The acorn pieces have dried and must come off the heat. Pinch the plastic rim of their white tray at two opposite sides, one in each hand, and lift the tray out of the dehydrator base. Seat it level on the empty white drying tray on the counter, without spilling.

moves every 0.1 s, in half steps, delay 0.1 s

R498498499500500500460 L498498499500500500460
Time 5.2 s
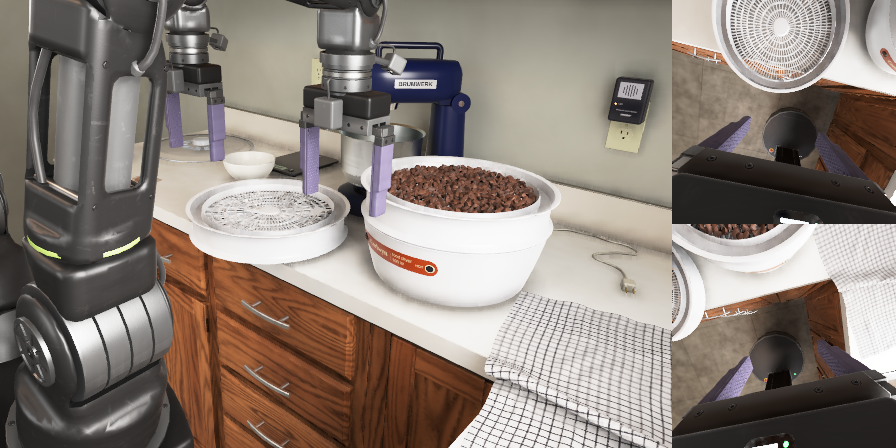C522 R503562425500600500575500434110e459489353 L438562483500600500575500434110e371489432

R506500502502500497460 L506500502502500497460
R520500507506500495460 L519500508506500495460
R542502517511500491500 L540502519511500491500
R570504530518500486460 L565504529518500486460
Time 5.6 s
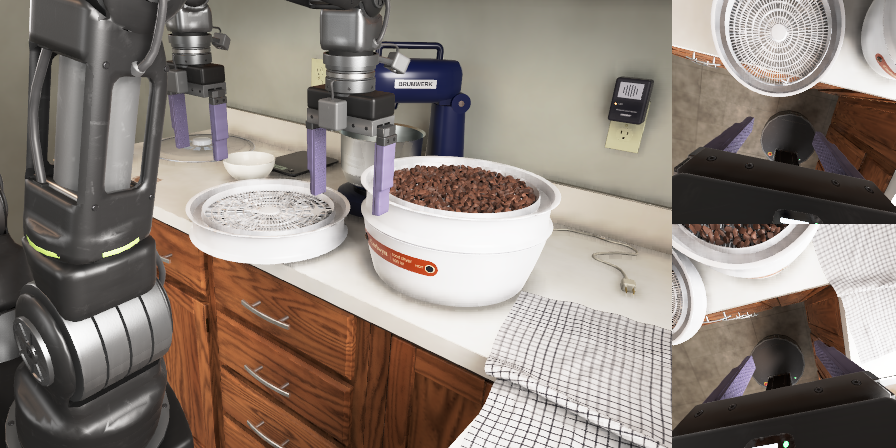C522 R508563427504600505575500434092e459489353 L443563485504600504575500434091e374489430

R585506539519500484460 L585506536519500484460
R595506543519500484460 L593506542520500482460
R599506544519500484460 L595506543520500482460
R599504544520500482460 L596504544519500484460
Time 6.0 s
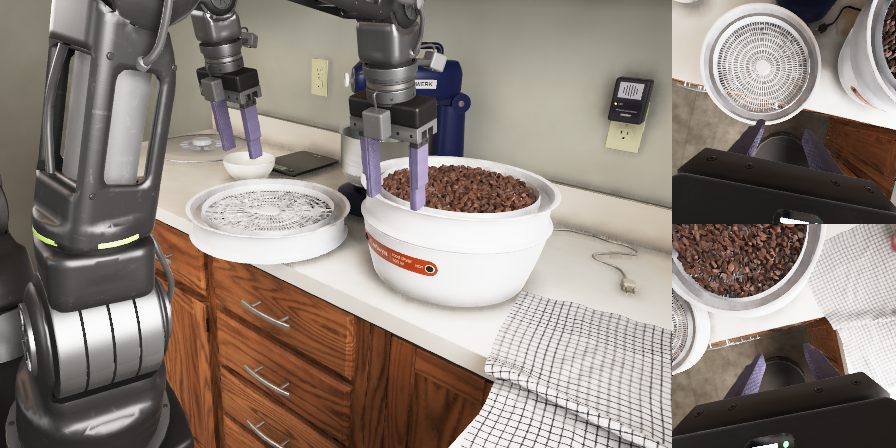C522 R528564436515597518576500434056e461490362 L463564494516597518576500434055e387490428

R597504542519500484468 L596504544519500484500
R597504542518500486500 L596504541517500483500e569524500
R598504545518500486500 L596504541516500484500e569528503
R596504544518500486500 L595504543516500484500e567532509
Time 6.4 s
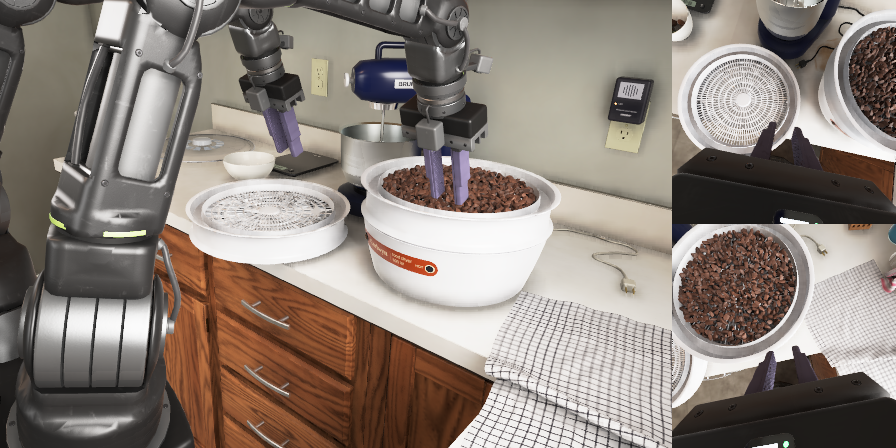C522 R550566446525592529576500434024e467494373 L484566503525592530576500435024e403496428

R597502542516500484500 L595504543516500484500
R597502542516500484500 L596504541516502484500
R596502544518500486500 L595502543516502484500
R595502543518500486500 L595502543515500486500
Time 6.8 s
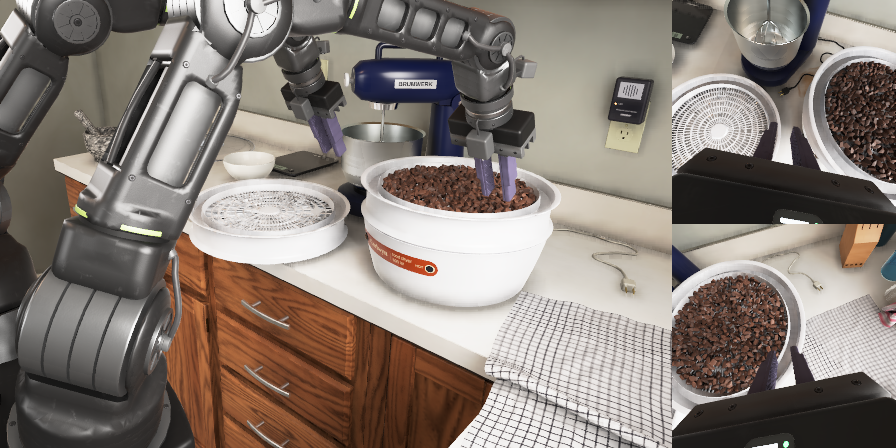C522 R571567455534585539576500434024e477501382 L505567513535585539575500434024e417505432

R591502541515500486500 L591502541515500486500
R587502540514500488500 L587502537514500488500
R568500532511500491500 L567500530511500491500
R544500521507500493500 L543500519509500491500
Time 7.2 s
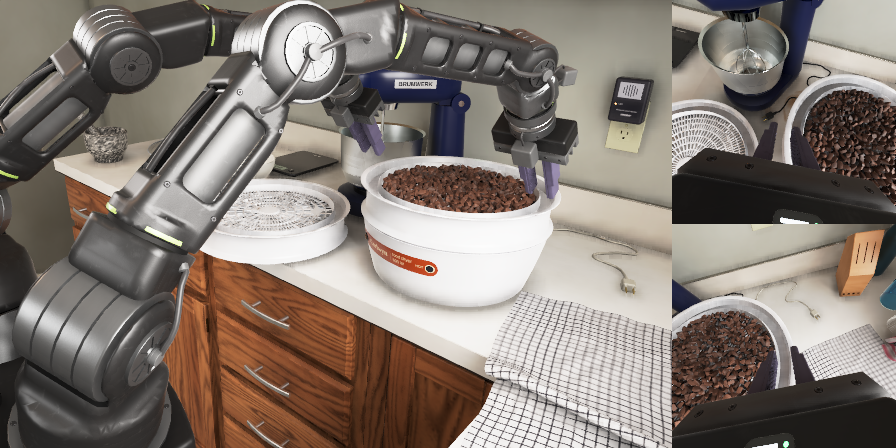C522 R590569463540579547575500434024e489512388 L524569521540579547576500435024e428517438

R521496512506500495500 L521496508
hold
L499498502
hold
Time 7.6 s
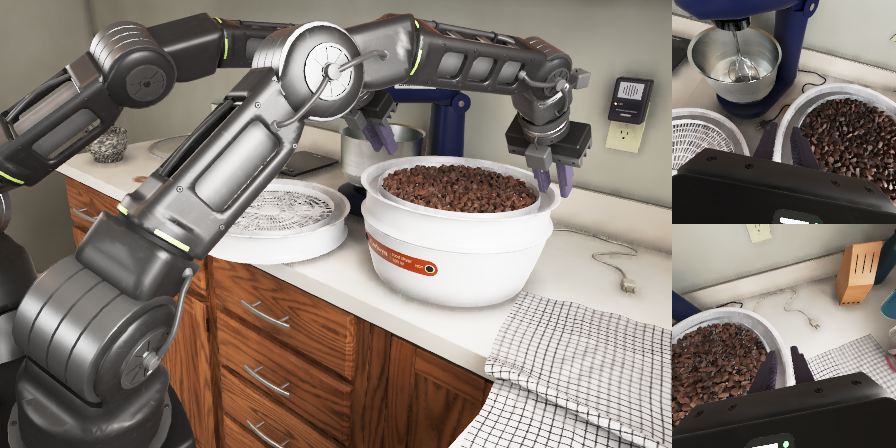C522 R593569464542577549575500434024e491514389 L527569522542577548576500435024e430520439

R497498500
hold
L496496499
R494496498 L493494500
hold
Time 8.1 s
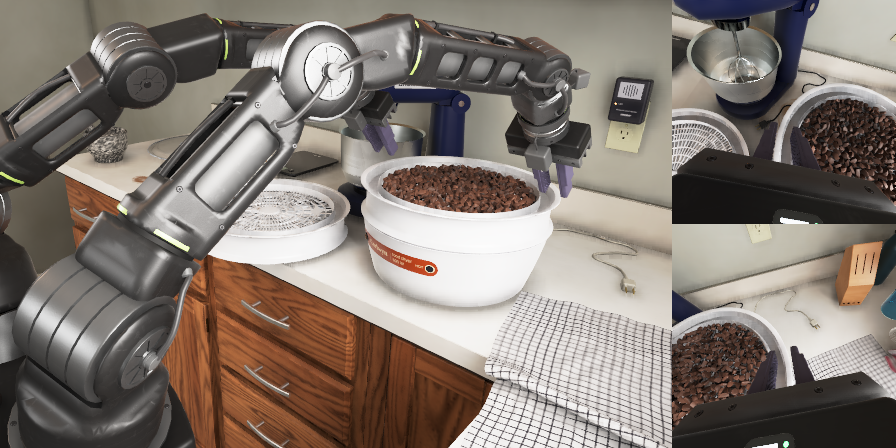C522 R593569464542577549575500434024e491514389 L527569522542577548576500435024e430519439

R496496499 L494498498
hold
hold
R497504500 L497504500
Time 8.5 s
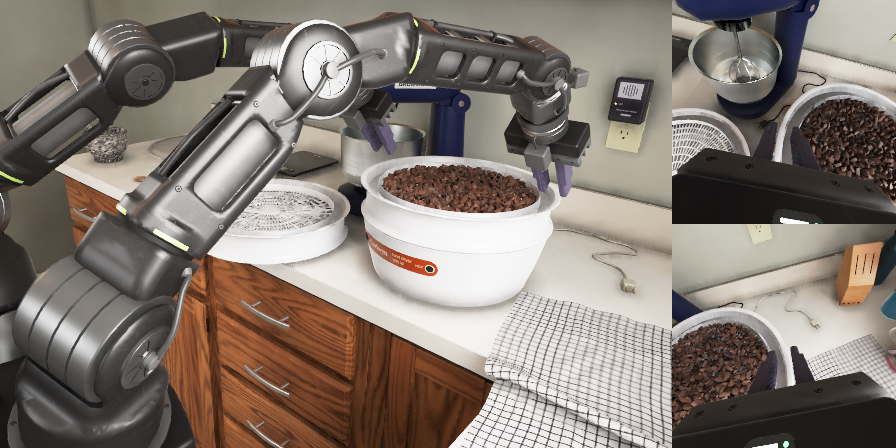C522 R593568464542577549575500434024e491513389 L526568522542577548576500435024e429519438

R497510500 L497510500
R497520500 L497520500
R497526500e499508512 L498528499
R497528500 L498528499
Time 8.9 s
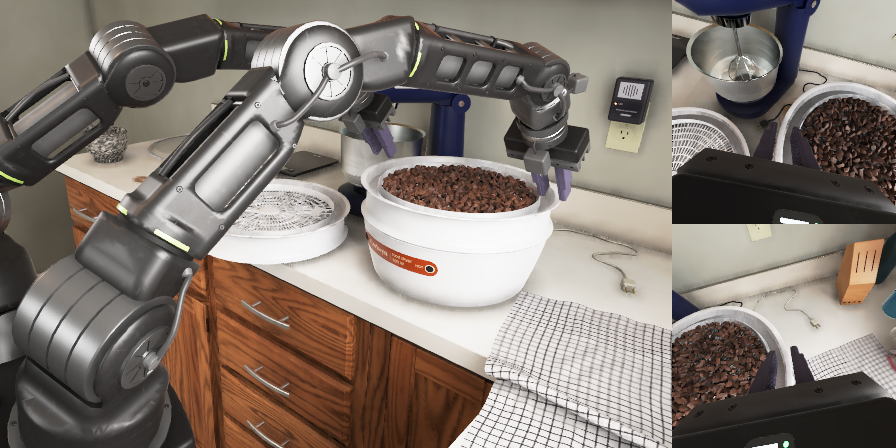C522 R593572465542577549576500434024e491514390 L527572522542577548576500435024e430520438

R497524500 L497526500
R497518498 L496518499
R497510498 L497512498
R496504499
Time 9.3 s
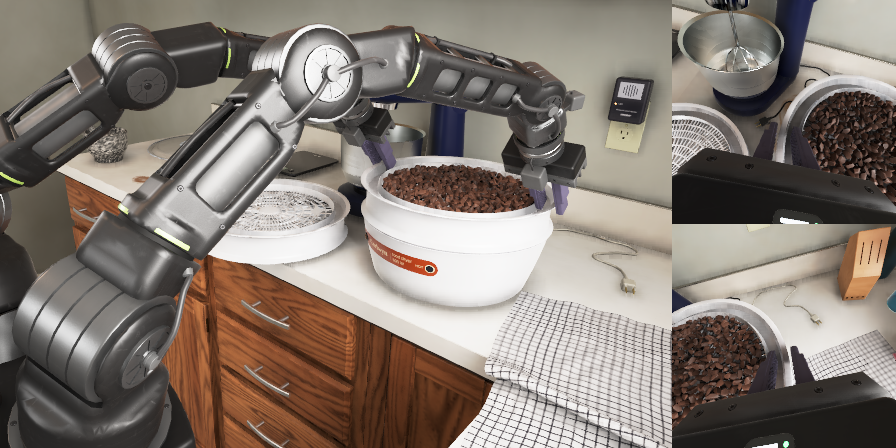C522 R593577465542577549575500434024e491515390 L527577522542577548576500435024e430520438

hold
hold
R496498499500500500494 L496498499500500500494
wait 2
R498496499
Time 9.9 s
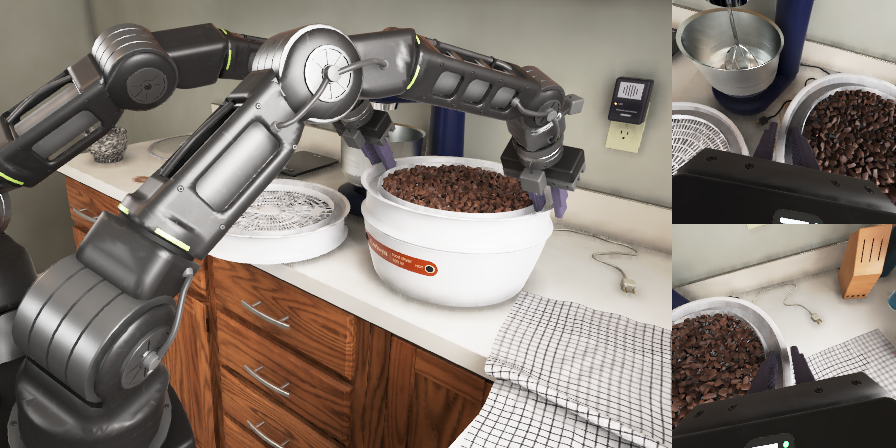C522 R593578465542577549575500434024e491515390 L527578522542577548576500435024e430520438

R498496499498500499494
L497498500500500500494
R496498499500500500495
L498498499501502498495
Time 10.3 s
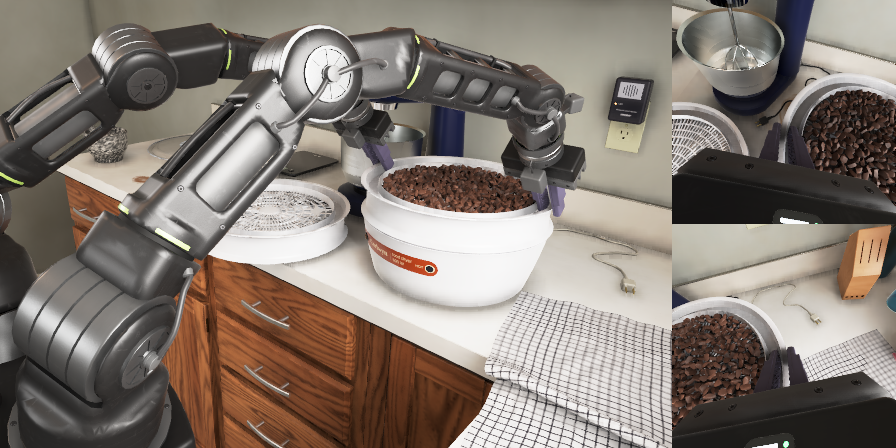C522 R593578464542577548575500434013e491515390 L527578523542577548576500435013e431520438

R494498501500500500496
R494498501500500500504
L497498498502500501500
hold
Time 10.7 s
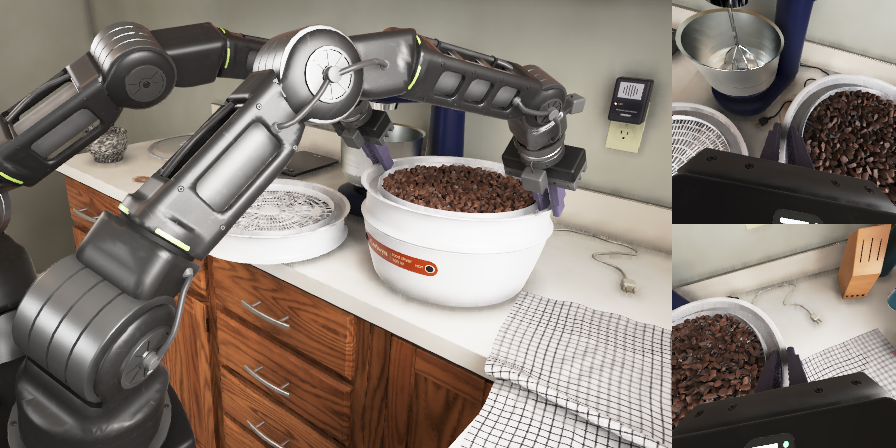C522 R593578464542577549575501434013e491515390 L527578523543576548575499434013e430519438

hold
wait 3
R494488501 L498488499
R494476501 L497476498
R489462502 L491462499
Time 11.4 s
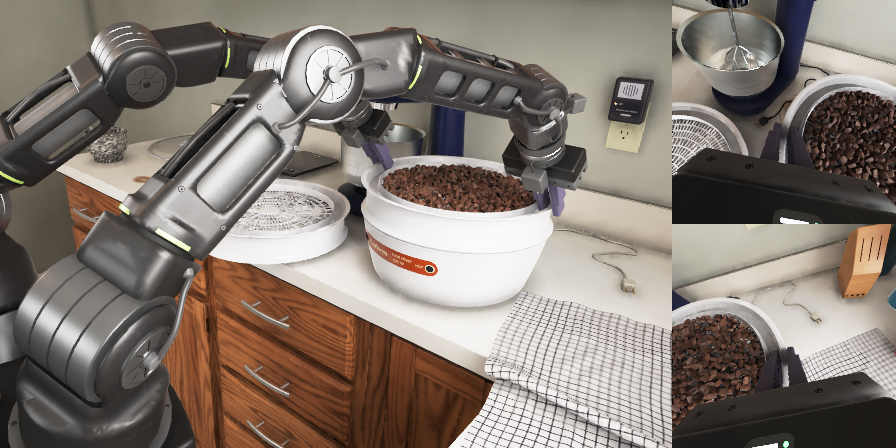C522 R593576464541577549575502434013e491515390 L527576523543577548575499434013e430519438

R479454502 L481456499
R457460506 L459462503
R434472510498498496500 L436474504502500501500
R415484513498496496500 L412484503502498501500
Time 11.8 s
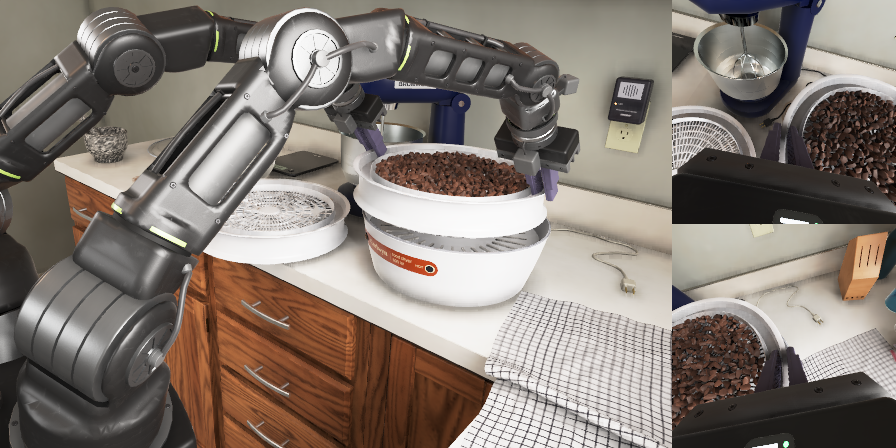C522 R586570465542577549575501434013e485508388 L519570523543576548576499435013e424512436

R402490516500494497500 L397492503502496501500e445444471
R398494519500492497500 L388496502502494501500
R399496521498492499500 L387496500500492503500
R401496528498490499500 L386496502500492503500
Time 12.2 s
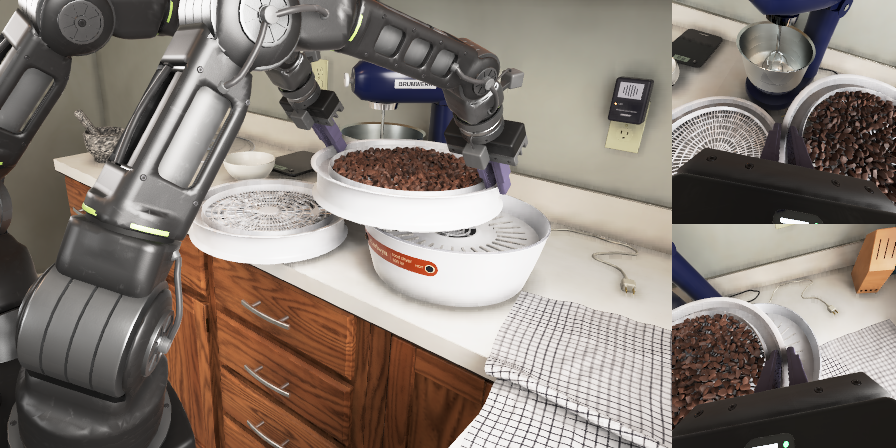C522 R565570469540577550578500437013e473499383 L496569524541576550578499438013e410500431

R401494535500488500500 L385498506500490503500
R404496542500488500500e457486501 L387498510500490503500
R406496549500488497500 L391498516500490503500
R411496557500488497500 L392498524502488501500
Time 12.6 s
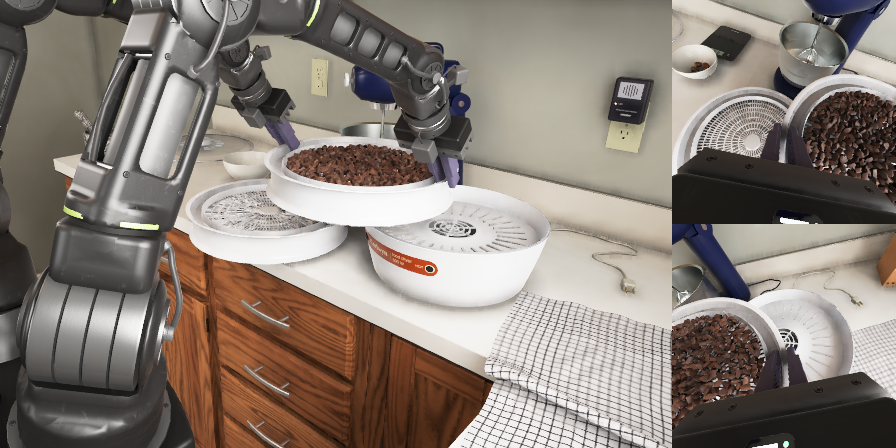C522 R545570478535577553583501444013e464496382 L472570527536576553583499444013e395492428

R413496563501488498500 L396498529502488501500
R417498568501488498500 L402498538500490503500
R419498572500488497500 L407498544500490503500
R421496576500490497500 L411498549500490503500
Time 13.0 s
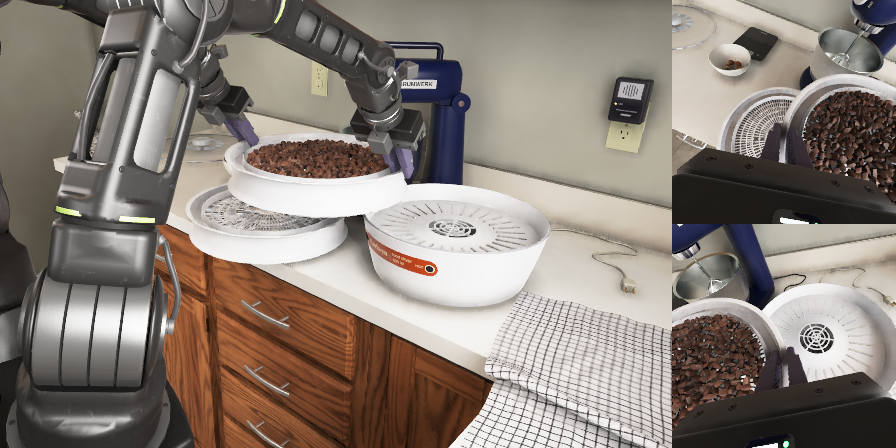C522 R528570493531577556587500451013e458497388 L450570536532577556587499452013e384490430

R423498578501492498500 L415500555503492502500
R427500575501492498500 L421502556503494502500
R430508568e466530547 L427508554
R441522556e468530546 L442522550
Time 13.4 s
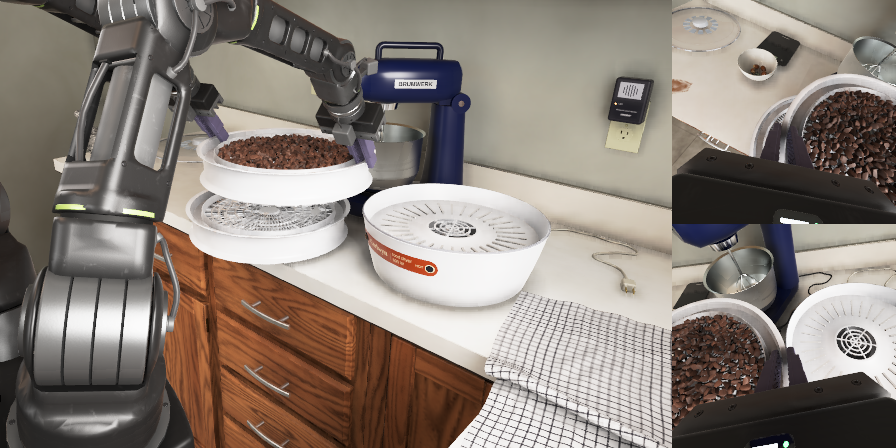C522 R513572509528577557589501455013e452503398 L433572548529577557590499456013e377491437

R454538548501498498500e475530541 L455538542
R469550537 L471550531
R478556524 L482556522
R488542514 L492542514502500501500
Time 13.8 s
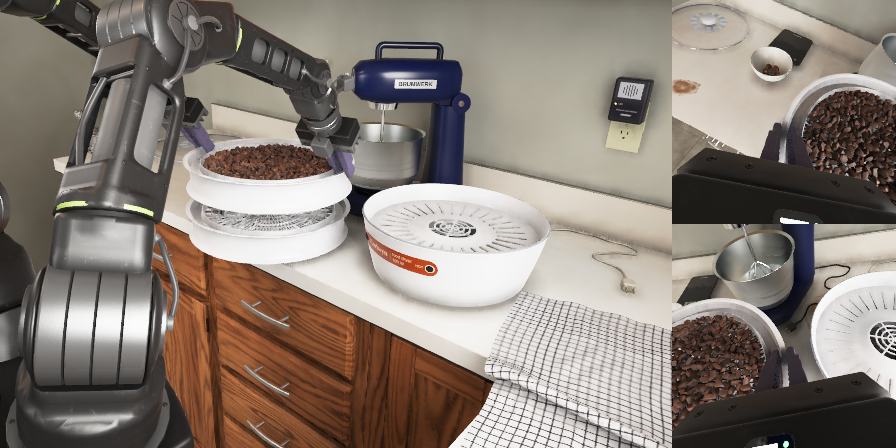C522 R505583518528577558590501456013e449508405 L426583556529577557590499456013e376494446

R493526507 L495524507
L500508500
hold
L502496497
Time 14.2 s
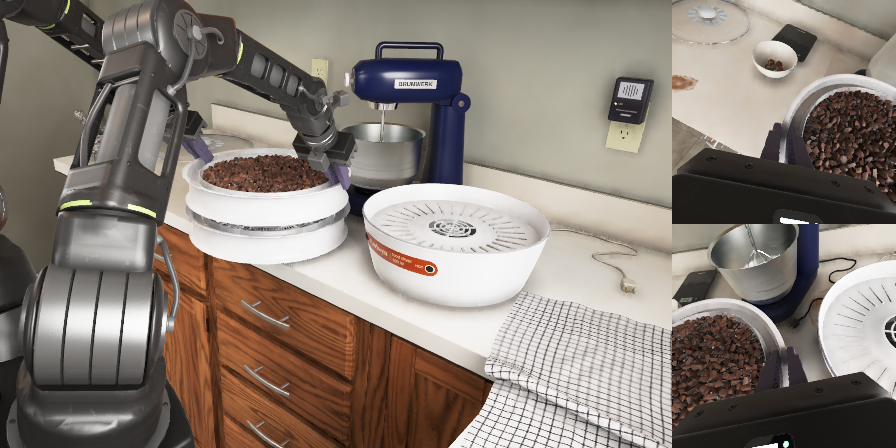C522 R505587519528577558590501456013e449510407 L425587557529577557590499456013e377495449

hold
R498496499
R500498497 L502498497
R501502496 L503502495503500502500
R501506496 L506506495
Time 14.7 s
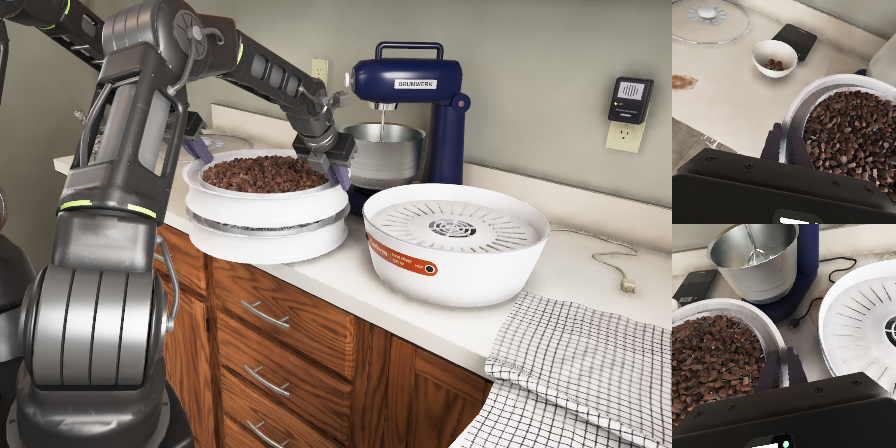C522 R505588519528577558590501456013e449510407 L425588557529576558590499456013e377495449

R501508496 L505508496
R500508497 L502508497
R497506498501498496500 L502508497
R500504497 L502504497
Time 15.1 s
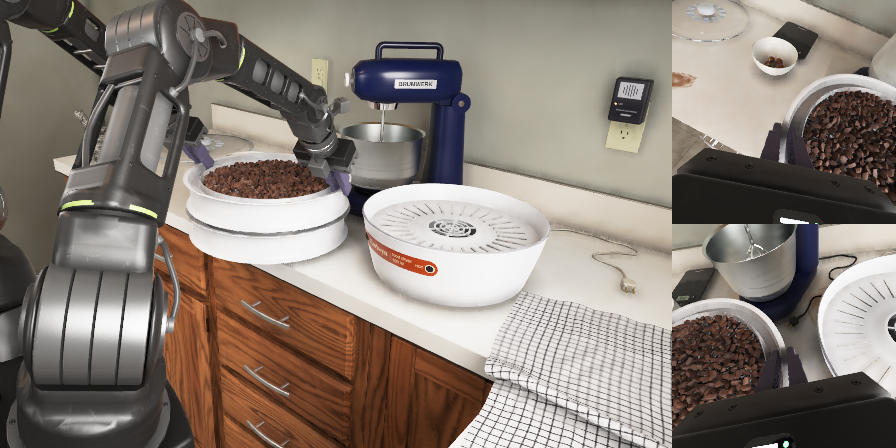C522 R505591519528576558590501456013e449510407 L425591557529576558590499456013e378495450

R500500497501500498511 L502502497502500501511
R500500497 L502500497
L502500497
hold
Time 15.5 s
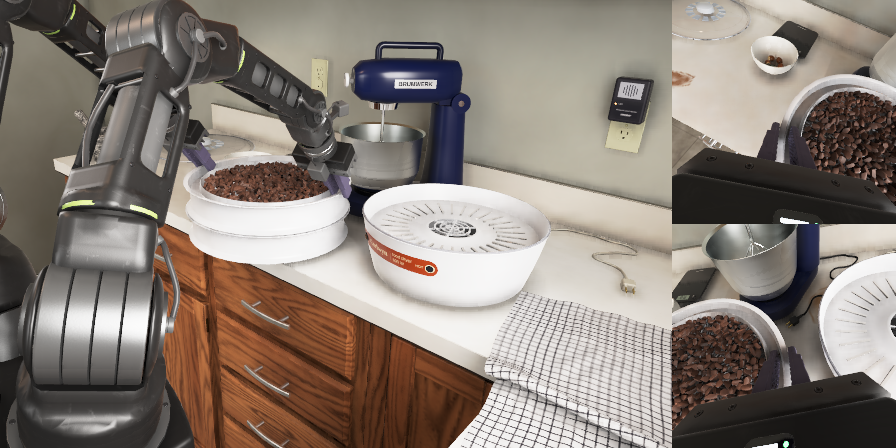C522 R504592519528576559590501456024e449511407 L425592557529576558590499456024e378495450

R502500497498500499500
hold
hold
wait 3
R501498496
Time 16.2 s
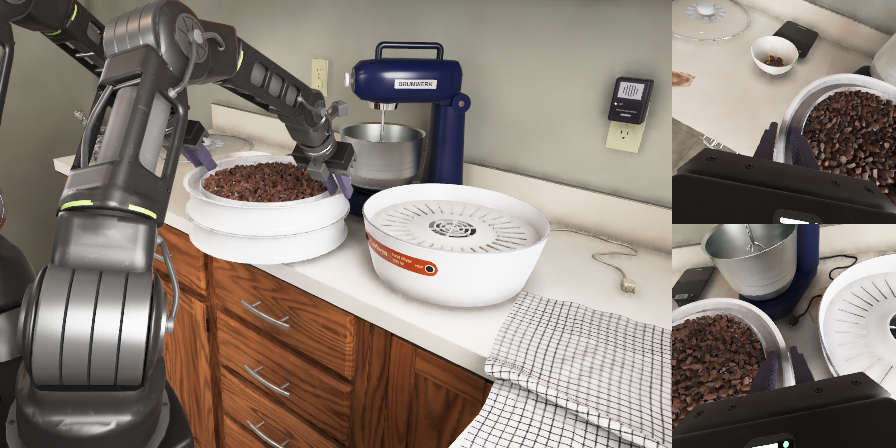C522 R505592519529576558590500456024e449511408 L425592557528576558590500456024e379495450

R503498495 L503496495
R503498495 L505496493
hold
R501498496
hold
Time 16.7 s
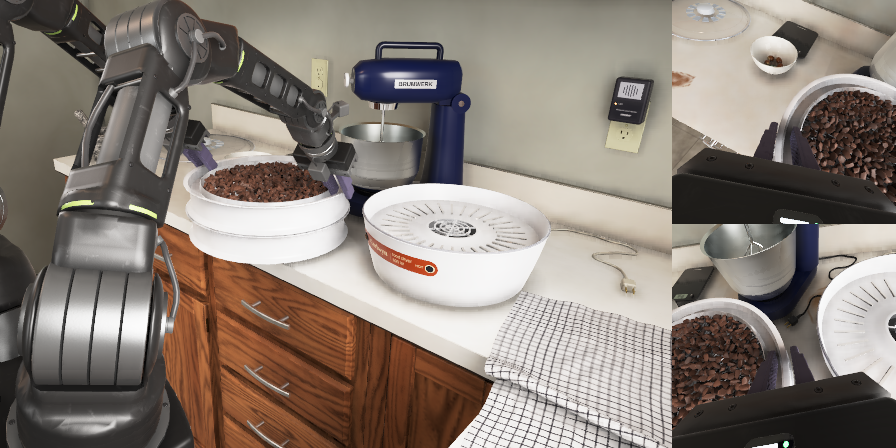C522 R505592518529576558590500456024e449511408 L426592557528576558590500456024e379495450

hold
R500486497 L501488496
R500472497 L499474494
R499452492 L497450493
R495438487500500500536 L495434489500500500536
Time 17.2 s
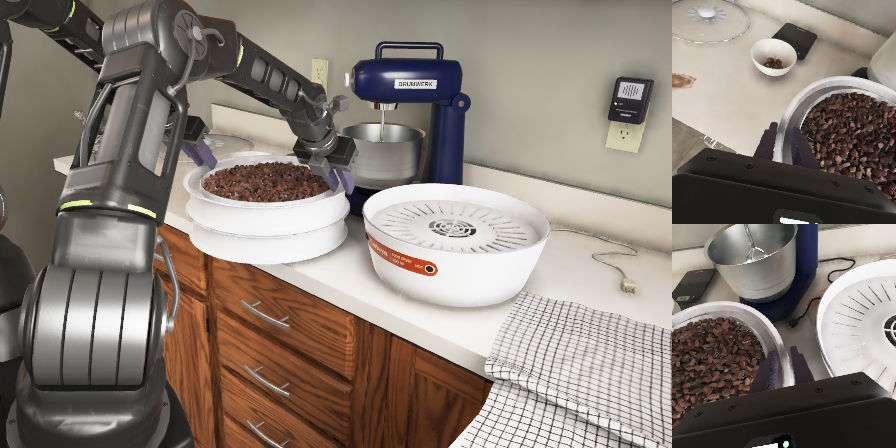C522 R505586518529576558590500456024e449509406 L426586556528576558590500456024e378494447

R489436477 L492434477
R486446468 L487444466
R485450462 L485450462502500501500
R483456461 L483456461e472490460
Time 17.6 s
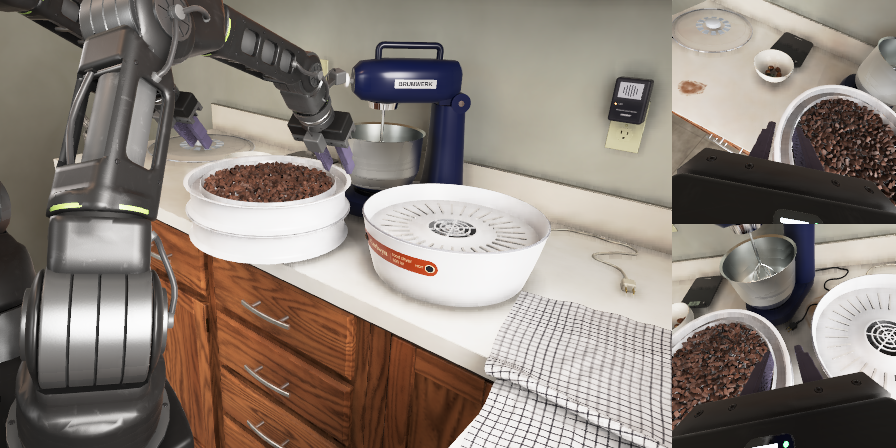C522 R502574512529576558590500456046e446503398 L423574551528576559590500456040e370491439

R483462461 L482462460e486490454
R483464461 L482462460e503490448
R486468465 L485466462500500500500e508492451
R488474472 L488472472e505494462
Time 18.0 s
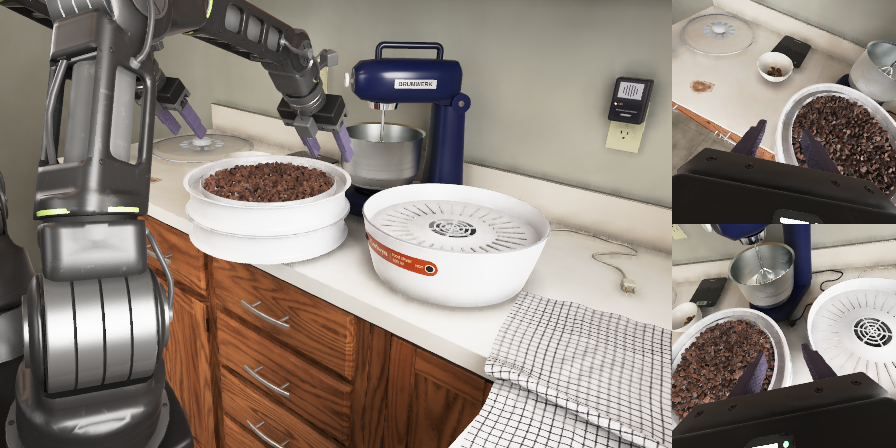C522 R498566504529576558590500456060e443498390 L419566543529576559590500456060e369489428

R493484483 L493482483
hold
R500498497 L500498497
hold
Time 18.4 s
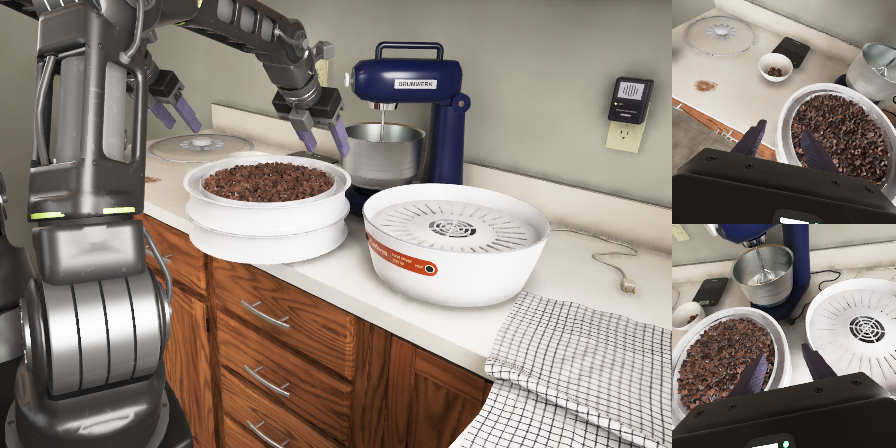C522 R497565503529576558590500456060e442497388 L418564541528576559590500456060e369488425

hold
hold
hold
L500498497
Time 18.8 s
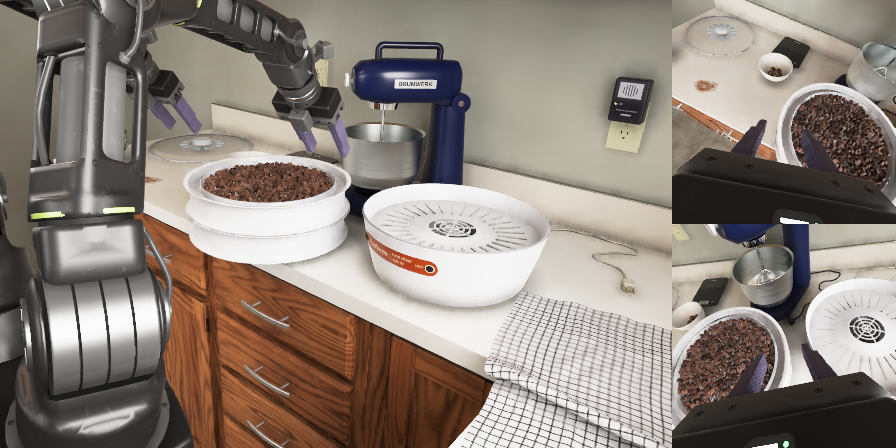C522 R497564503529576558590500456060e442496388 L418564541528576559590500456060e369488425

hold
hold
hold
hold
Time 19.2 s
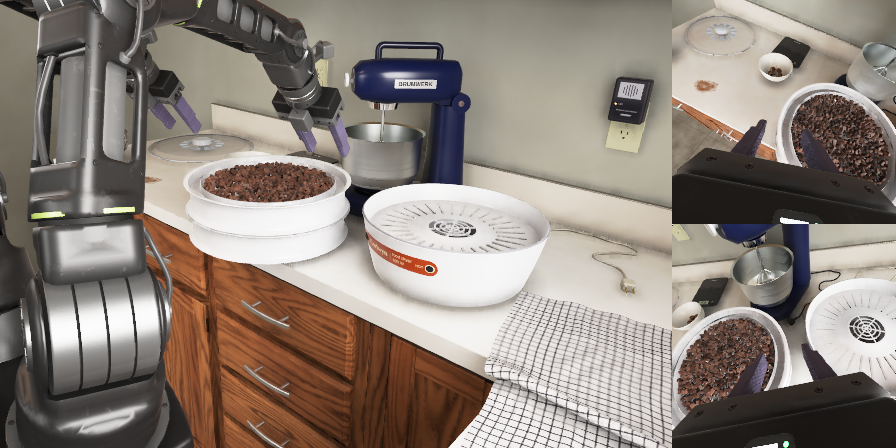C522 R497564503529576558590500456060e442497388 L418564541528576559590500456060e369488425

done
